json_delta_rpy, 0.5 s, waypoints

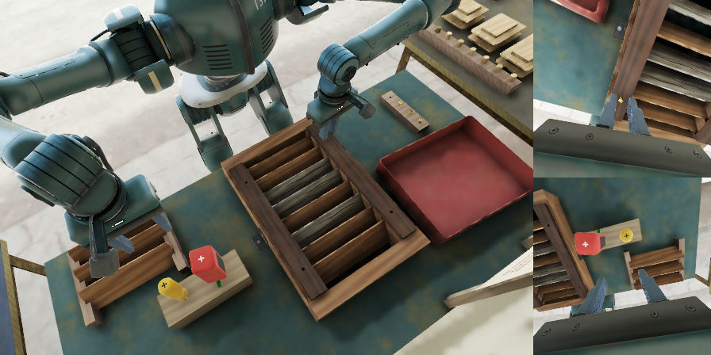R 445 -354 276, 0 0 -100, -1 -100 0, 56. L 347 100 114, 0 0 -100, 9 -100 0, 20. Base. Camera 708 -236 743, -46 19 -87, 51 86 -8

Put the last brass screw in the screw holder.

{"right": {"position": {"x": -0.2, "y": -0.1, "z": -0.1}}, "left": {"position": {"x": -1.2, "y": 0.4, "z": -20.2}, "rotation": {"roll": -0.1, "pitch": -0.1, "yaw": -0.1}}, "base": {"forward": 0.0, "left": -0.2, "turn_left": 0.0}}
